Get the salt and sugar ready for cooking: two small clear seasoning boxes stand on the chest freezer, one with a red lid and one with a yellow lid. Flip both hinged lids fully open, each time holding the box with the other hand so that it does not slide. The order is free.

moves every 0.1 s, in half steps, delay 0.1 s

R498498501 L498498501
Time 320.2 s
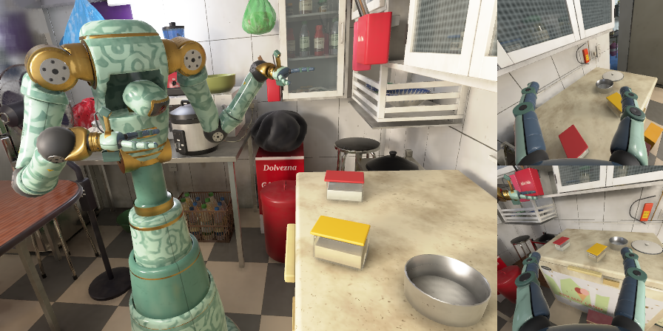C520 R452532395597507522522503403083t500451596i500549597e365558419 L537515468561507421423528443083t500550596i500451597e469558506

R498502501 L498502501
R498510501e491506492 L498510501e498506511
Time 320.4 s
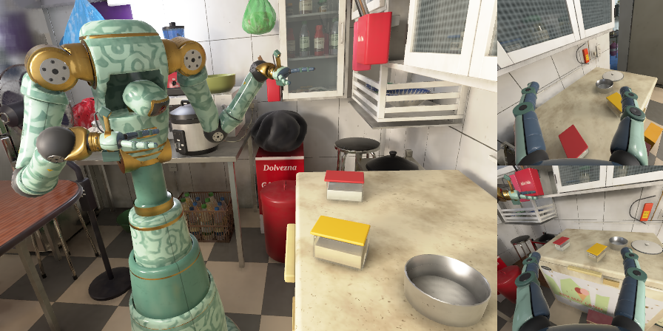C520 R452532395597507522522503403083t500451596i500549597e365558419 L537515467561507421423528443083t500550596i500451597e469558506

R499520503e485514488 L497520503e496516520
R497530503e485524486 L497528503e498526520
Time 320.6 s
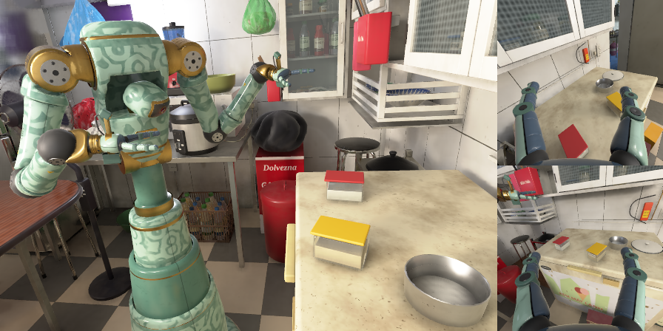C520 R452536395597507522522503403083t500450596i500549597e364560418 L537518468561507421423528443083t500550596i500451597e468560508

R498538501e485530488 L498538501e497532516
R498548501e487534492 L498548501e491538511
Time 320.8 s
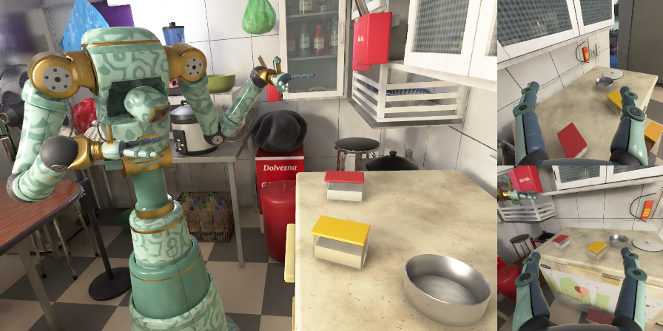C520 R452540395597507522522503403083t500450596i500549597e362563417 L537523467561507421423528443083t500550596i500451597e467563510

R498552501e488536496 L498552501e489540510
R498548501e490536495 L498546501e492538509
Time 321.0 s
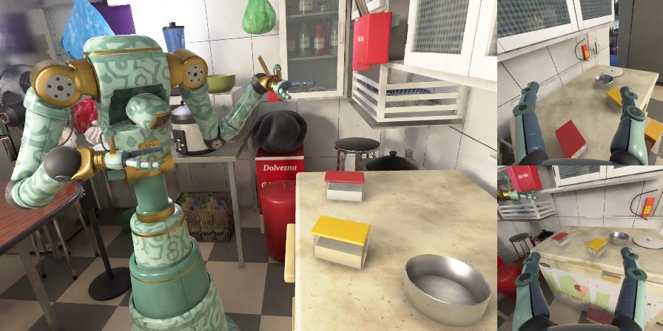C520 R452545395597507522522503403083t500450596i500549597e361567416 L537527467561507421423528443083t500550596i500451597e466568511

R498542501e492536494 L499542503e496538508
R499540503e494536494 L499540503e498538507
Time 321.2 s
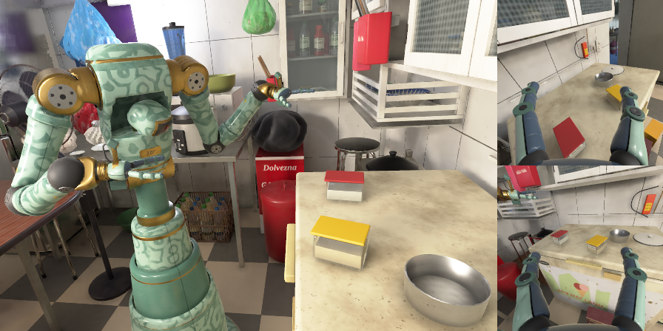C520 R452550395597507522522504403083t500450596i500549597e360571416 L537532467561507421423528443083t500550596i500451597e466572512

R499540503e494538494 L498542501e498538505
R498538501e496538493 L498538501e500538506
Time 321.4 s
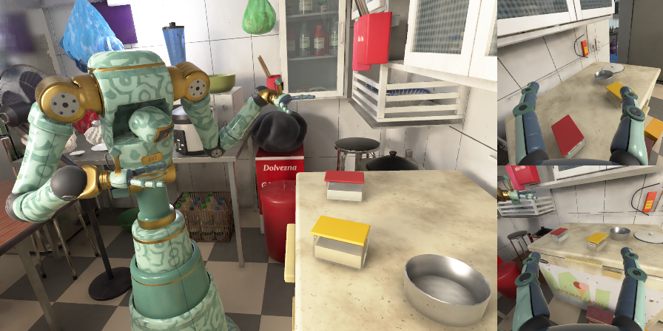C520 R452554395597507522522503403083t500450596i500549597e359575415 L537537467561507421423528443083t500550596i500451597e465576512

R498540501e494538494 L498540501e499538504
R498542501e494536494 L499542503e498538505
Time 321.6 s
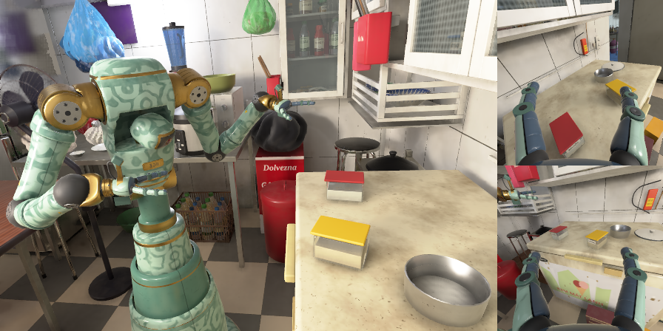C520 R452559395597507522522503403083t500450596i500549597e359579414 L537541467561507421423528443083t500550596i500451597e465580513

R499540503e494536494 L499540503e499538504
R499540503e494536496 L498540501e499538504
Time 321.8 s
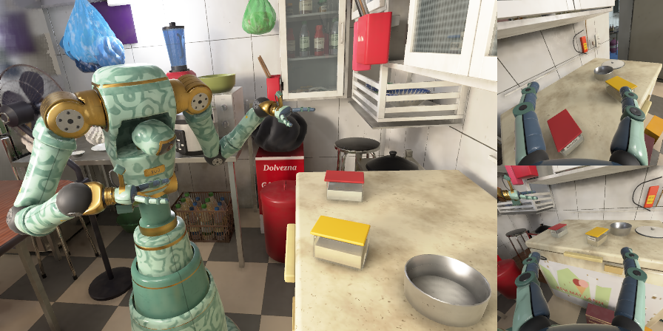C520 R452563395597507522522504403083t500450596i500549597e358583414 L537546467561507421423528443083t500550596i500451597e465584513

R498538501e496536495 L498538501e499538504
R498538501e494536494 L496538501e499538503
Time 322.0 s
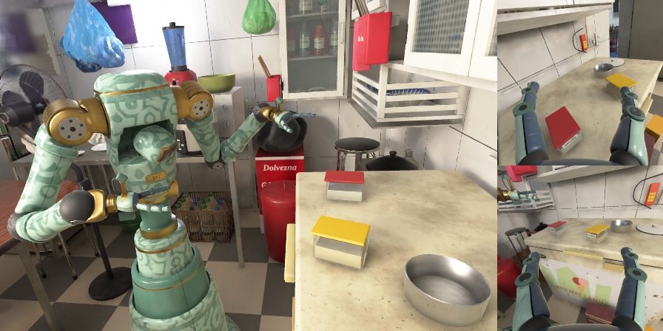C520 R452568395597507522522504403083t500450596i500549597e358587413 L537550467561507421423528443083t500550596i500451597e465588514

R498540501e494536494 L497538503e499538503
R498542501e494536496 L499542503e497538503
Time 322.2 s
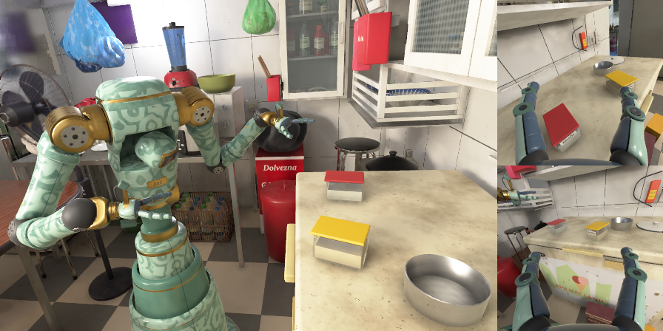C520 R452572395597507522522503403083t500450596i500549597e357590412 L537554467561507421423528443083t500550596i500451597e465592514

R499538503e494536494 L498540501e499536504
R499540503e494536494 L498540501e499538503
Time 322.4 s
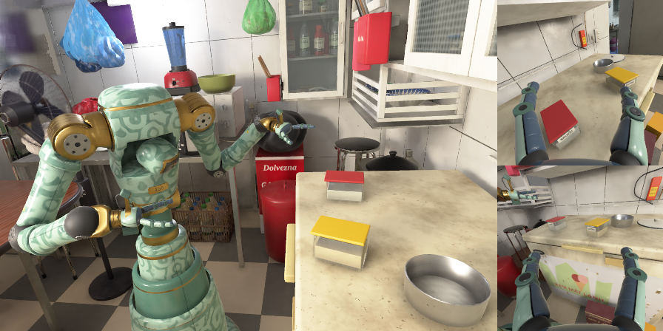C520 R452577395597507522522503403083t500450596i500549597e356594412 L537560467561507421423528443083t500550596i500451597e464596514

R498540501e493536492 L499538503e499538503
R498540501e493534492 L499540503e499538503
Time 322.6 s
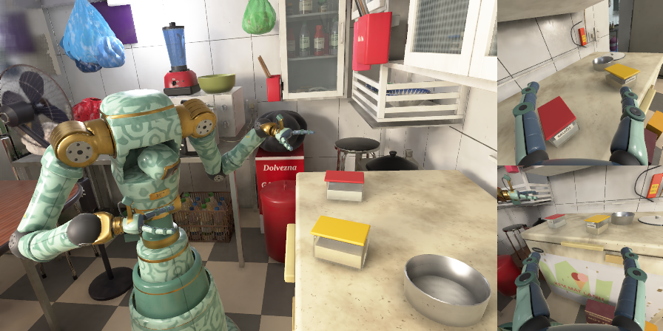C520 R452581395597507522522504403083t500450596i500549597e356598411 L537564467561507421423528443083t500550596i500451597e464600515

R499534503e492534490 L498536501e501536504
R497526503e493532486 L496526501e506534506
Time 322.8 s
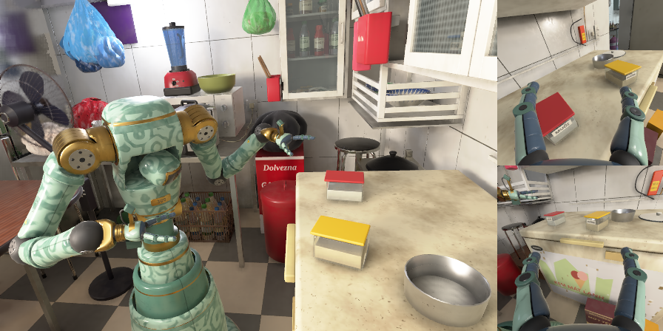C520 R452585395597507522522503403083t500450596i500549597e355602410 L537568467561507421423528443083t500550596i500451597e464604515

R499516503e493520486 L497514503e506522506
Re494504489 Le502508506
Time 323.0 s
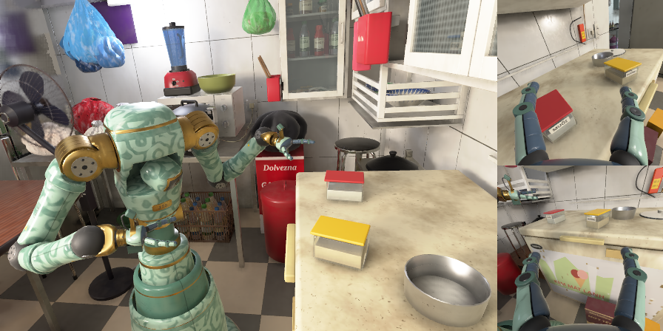C520 R452587395597507522522504403083t500450596i500549597e354604408 L537569467561507421423528443083t500550596i500451597e465607516

R498500501
hold
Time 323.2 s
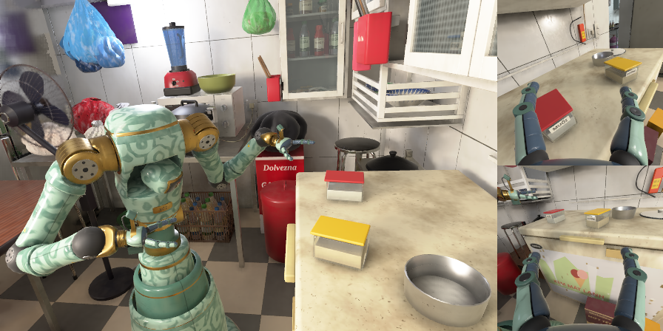C520 R452587395597507522522503403083t500450596i500549597e354604407 L537569468561507421423528443083t500550596i500451597e465607516

hold
hold
hold
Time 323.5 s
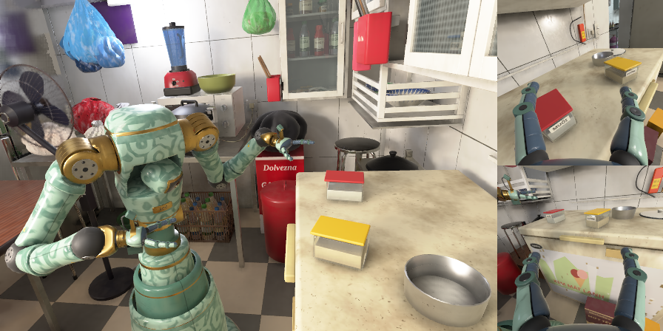C520 R451587395597507522522503403083t500450596i500549597e354604408 L537570468561507421423528443083t500550596i500451597e465607516

Lt500504498i500496498
Lt500512493i500488493
Lt500519487i500481487
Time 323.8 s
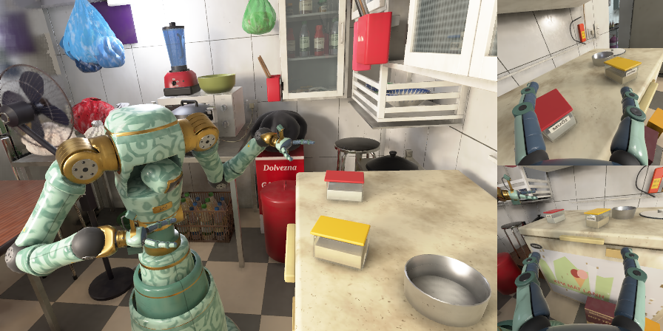C520 R451587395597507522522503403083t500450596i500549597e354604408 L537570468561507421423528443083t500554594i500447595e465607516

Lt500519485i500480485
hold
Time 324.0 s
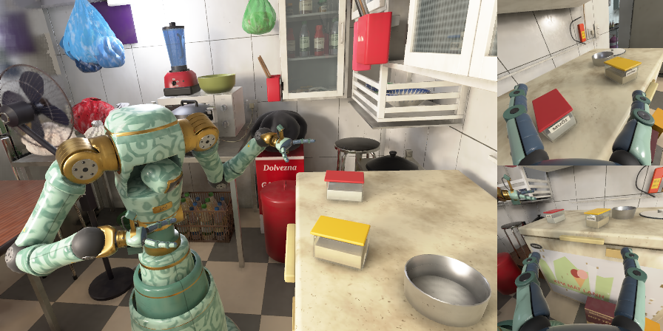C520 R451587395597507522522503403083t500450596i500549597e354604408 L537570468561507421423528443083t500570583i500431584e465607516

hold
hold
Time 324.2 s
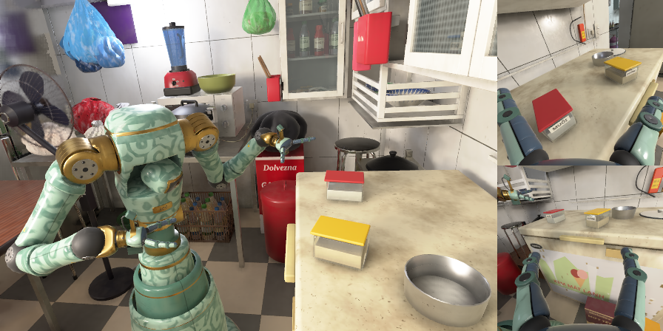C520 R451587395597507522522503403083t500450596i500549597e354604408 L537570468561507421423528443083t500573580i500427580e465607516

hold
R529498516499500503500 L504520505498488505500t500497503i500505505
R556498529498502505500 L511540509495476510500t500489510i500511509
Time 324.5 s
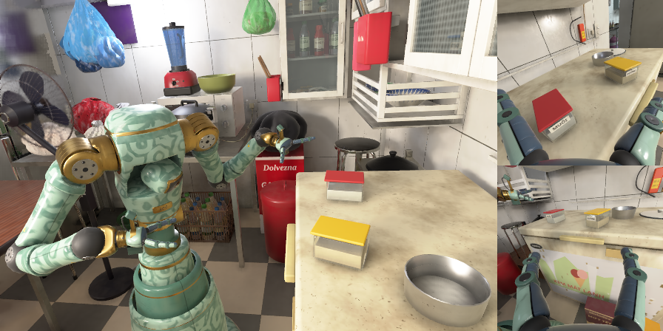C520 R452587396597507522522504403083t500450596i500549597e356605406 L537570468562507422423527442083t500573579i500427580e463608515

R569496534498502505500 L514548510494472513500t500489509i500511508
R569494534498502505500 L512546511492472513500t500491507i500510507
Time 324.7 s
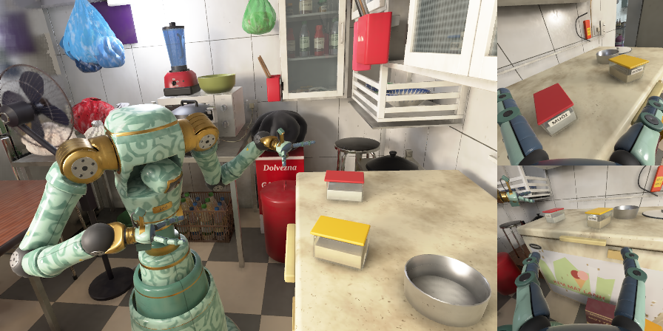C520 R461587400597510522521503402083t500450596i500549597e364609405 L539577469571509430430521432083t500564587i500436588e460610512

R569494534498502507500 L512546511492472513500t500495503i500503502
R567496534498502507500 L514546510494470513500t500497502i500504503
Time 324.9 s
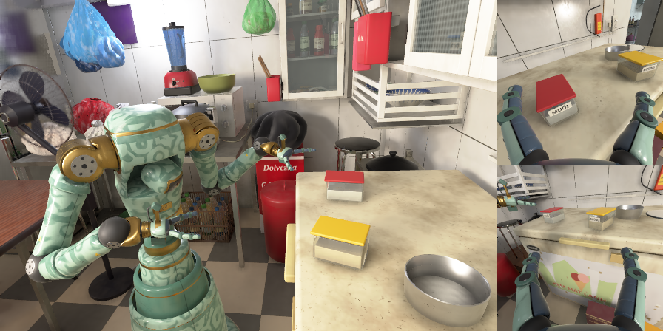C520 R467586403597512521521503402083t500450596i500549597e374613406 L540580470576510435435517426083t500561589i500439590e456612508

R567496534496502506500 L514548510494470513500t500497502
R569496534496502506500 L512548511494472513500
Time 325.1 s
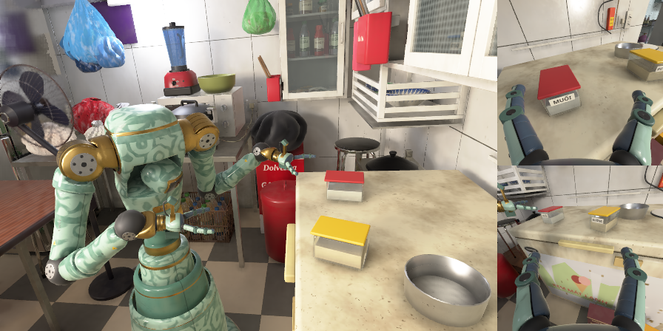C520 R476586407597515520520502402083t500450596i500549597e383615407 L542587471583513446445511417083t500559591i500441591e454614502

R569496534498502507500 L512546511494472515500
R567496534498502507500 L514544510494472515500
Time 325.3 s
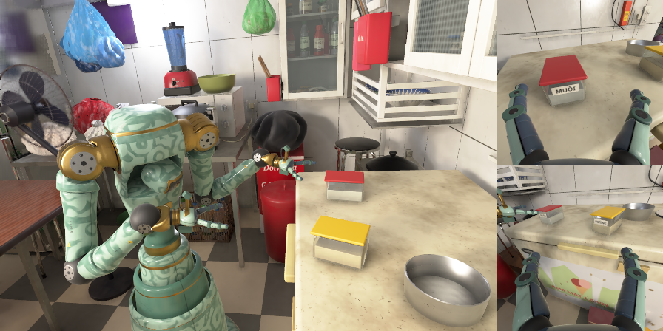C520 R482586410597517519519502402083t500450596i500549597e393617410 L543591472587516452451508413083t500558591i500442592e452616496

R567496534498502505500 L511540507494474513500
R566496532498502505500 L509534508495478510500
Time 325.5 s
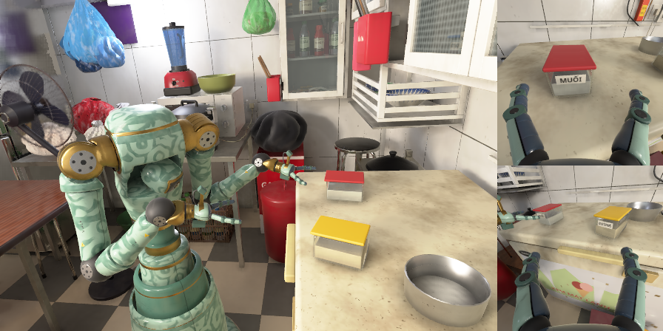C520 R489586413596519518519501402083t500450596i500549597e401617412 L545596473590520461460503408083t500558592i500442592e451618490

R566496532498502507500 L506522504498486505500
R564496533498502507500 L501510504499494503500
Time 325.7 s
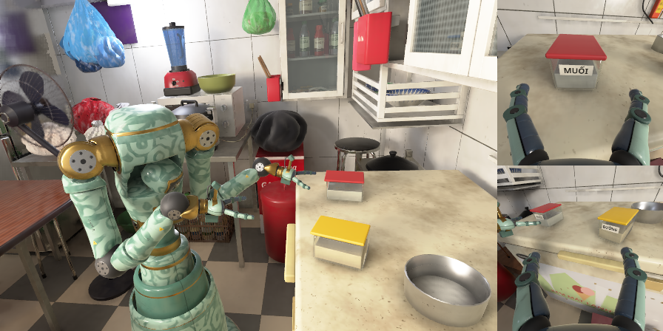C520 R499586417596522517518501402083t500450596i500549597e409616415 L546600474592522468467500405083t500558592i500442592e450618486

R562494532498502505500 L499504503
R554496528498502505500 L499500503500498500500
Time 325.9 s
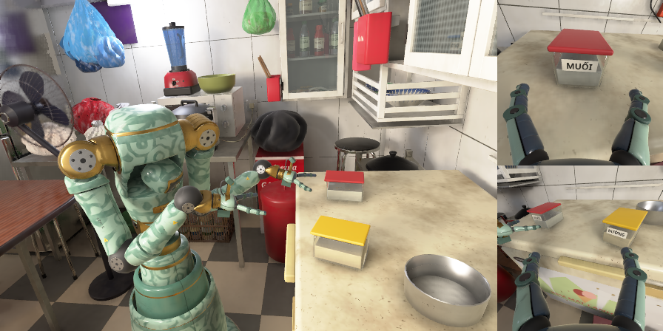C520 R504585420596524517517501401083t500450596i500549597e416614417 L547600474592523469468500405083t500558592i500442592e450618486

R533498516
R509498508
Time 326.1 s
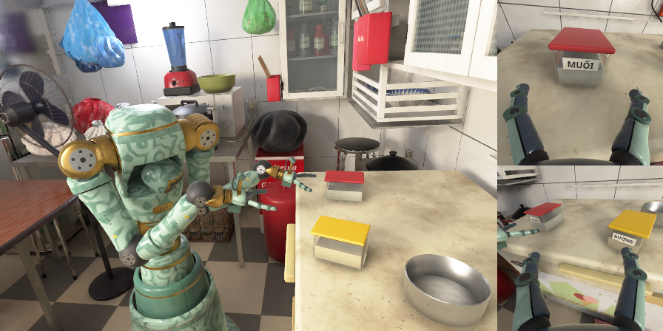C520 R510585423595526516516500401083t500450596i500549597e419613419 L547600474593523470469500405083t500558592i500442592e450618485

R498498501
hold
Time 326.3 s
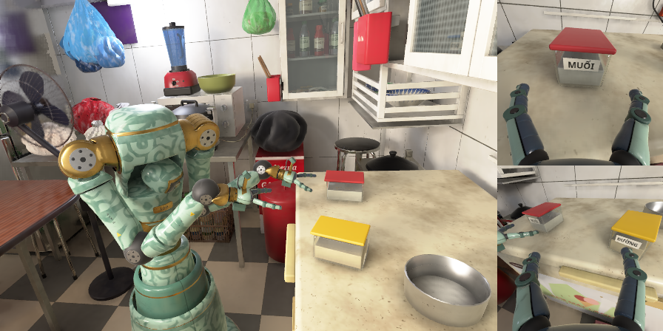C520 R510585423595526516516500401083t500450596i500549597e420613419 L547600474593522470469500405083t500558592i500442592e450618485

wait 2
R496498499
R494496500 L496496499
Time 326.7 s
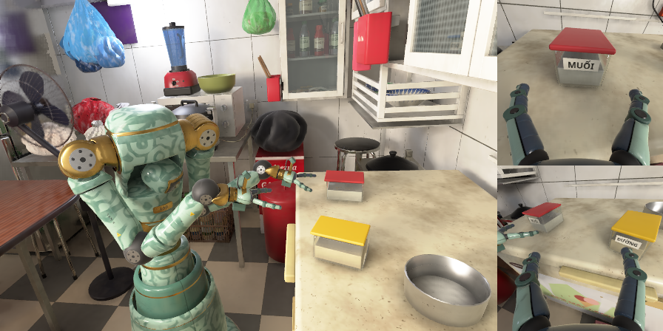C520 R510585423595526516516500401083t500450596i500549597e419613419 L547600474593523470469500405083t500558592i500442592e450618485

hold
hold
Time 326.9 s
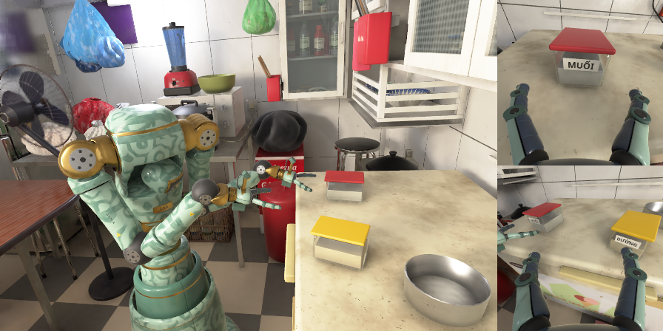C520 R510585423595526516516500401083t500450596i500549597e419613419 L546600474593522470469500405083t500558592i500442592e450618485

hold
L523504492t500496502i500507503
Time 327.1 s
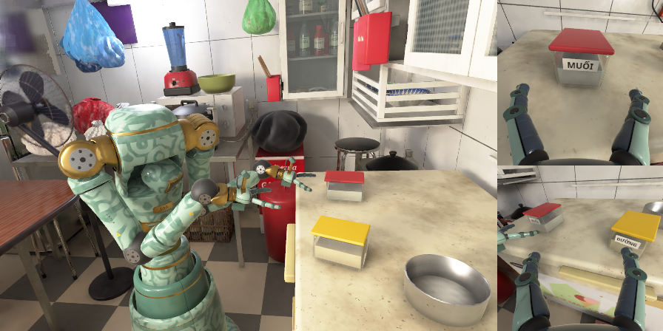C520 R510585423595526516516500401083t500450596i500549597e419613419 L546600474593522470469500405083t500558592i500442592e450618485

L545508485500502500500t500488505i500519507
L553510482t500495503i500505503
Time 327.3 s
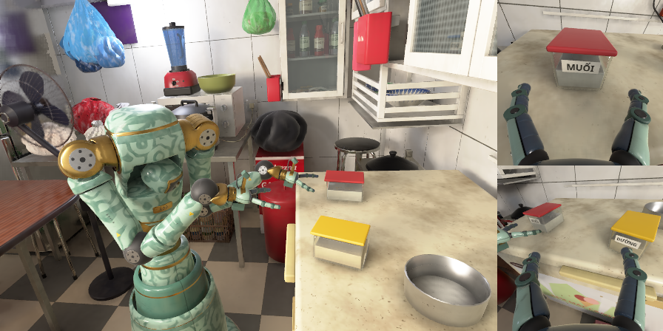C520 R510585423595526516516500401083t500450596i500549597e419613419 L551601472592523469468500405083t500554594i500449595e455619484

L545508485t500497502i500502502
L532504489
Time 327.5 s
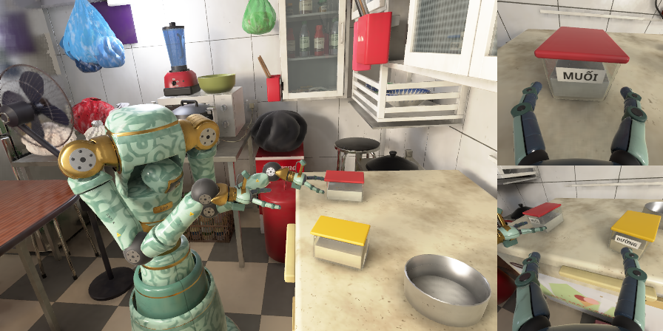C520 R510585423595526516516500401083t500450596i500549597e419613419 L558603470592523469468500405083t500551596i500451597e460619483

L521498493i500504502
L511498496t500493502i500515504
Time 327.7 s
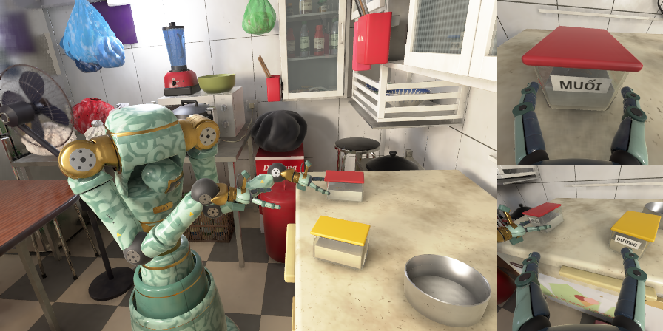C520 R510585423595526516516500401083t500450596i500549597e419613419 L559603470592523469468500405083t500550596i500451597e462619483

L506498498t500499501i500500499
hold
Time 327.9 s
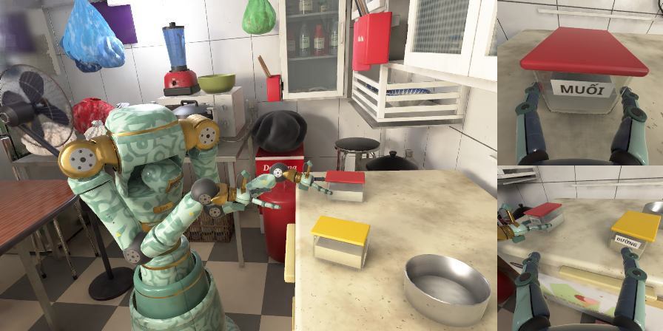C520 R510585423595526516516500401083t500450596i500549597e419613419 L560603470592523469468500405082t500549596i500456598e463619483

Li500494498
Li500503499
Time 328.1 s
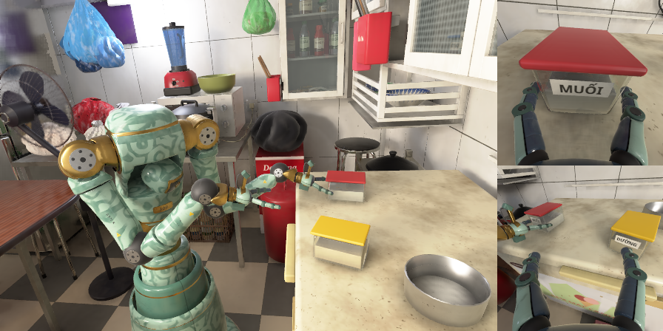C520 R510585423595526516516500401083t500450596i500549597e419613419 L560603469592523469468500405083t500550596i500451596e463619483

Li500505500
hold
Li500505500
Lt500484504i500523502
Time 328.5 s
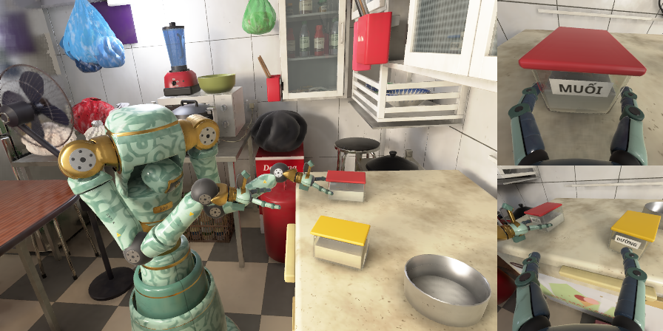C520 R510585423595526516516500401083t500450596i500549597e419613419 L561603469592523469468500405083t500550596i500456596e463619483

Lt500467503i500545494
Lt500454498i500559480
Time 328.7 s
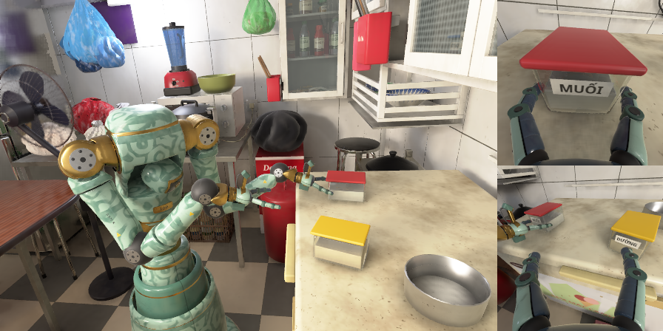C520 R510585423595526516516500401083t500450596i500549597e419613419 L560603470592523469468500405078t500547597i500458597e463619483

Li500559479
Lt500460495i500560476
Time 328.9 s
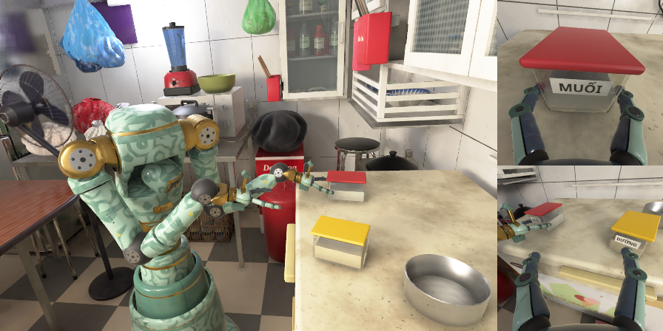C520 R510585423595526516516500401083t500450596i500549597e419613419 L560603469592523469468500405074t500542598i500457597e463619483

Li500560478
hold
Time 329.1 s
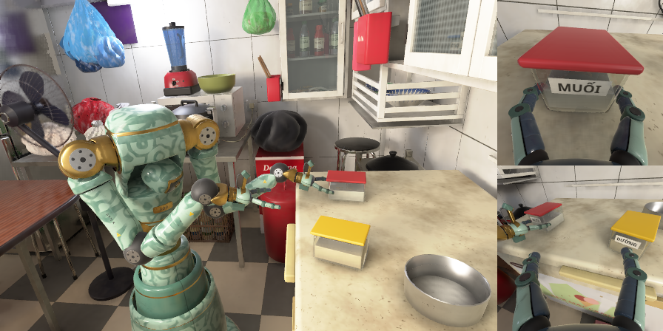C520 R510585423595526516516500401083t500450596i500549597e419613419 L561603470592523469468500405074t500542598i500457597e463619483

L497496499
L495486498498502494500e501500496
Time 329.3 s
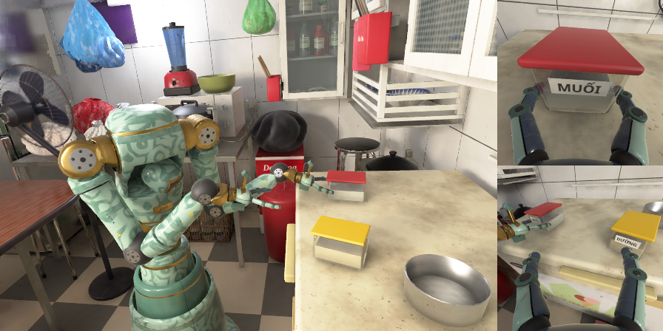C520 R510585423595526516516500401083t500450596i500549597e419613419 L560602469592522469468500405074t500542598i500457596e463619482

L489476493497506491500e498500501
L480476484495514491500
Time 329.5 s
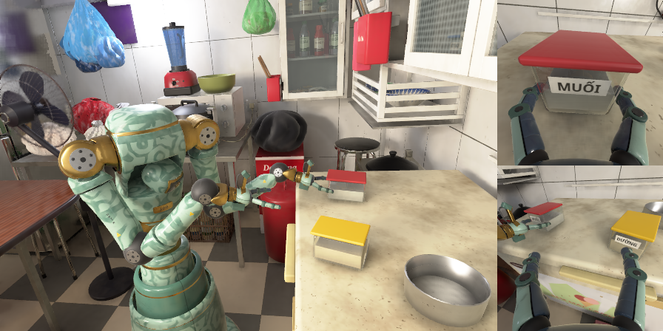C520 R510585423595526516516500401083t500450596i500549597e419613419 L560600469592519467466500406074t500542598i500457596e463619482

L472480474498522494500
L465484465499528496500
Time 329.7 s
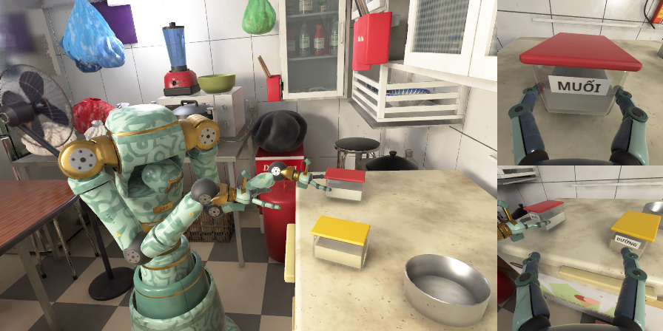C520 R510585423595526516516500401083t500450596i500549597e419613419 L556598465589517457457500410074t500542598i500457596e462619485

L459488459499532498500
L456492458499534498500
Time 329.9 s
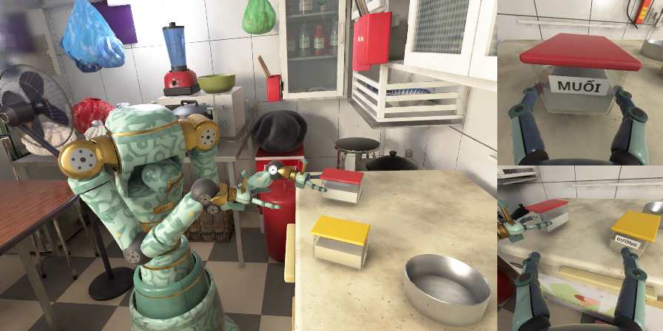C520 R510585423595526516516500401083t500450596i500549597e419613419 L552597460583516447446500416074t500542597i500457596e460618490

R501502502 L456496458499534498500
R515514512 L456500458500534500500e493492528
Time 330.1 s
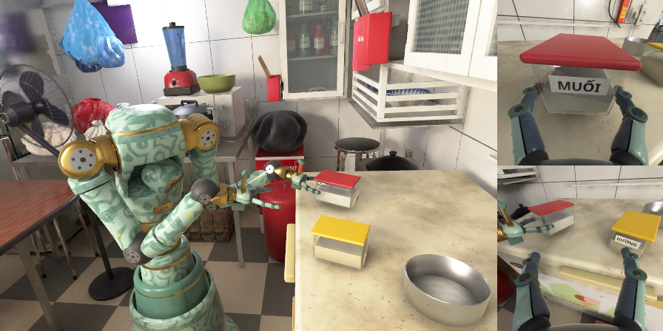C520 R510585423595526516516500401083t500450596i500549597e419613419 L548597456578516439438500421074t500542597i500457596e459617494

R529526524e509496508 L458502457500534500500
R535532528e513494500 L459504459500532500500
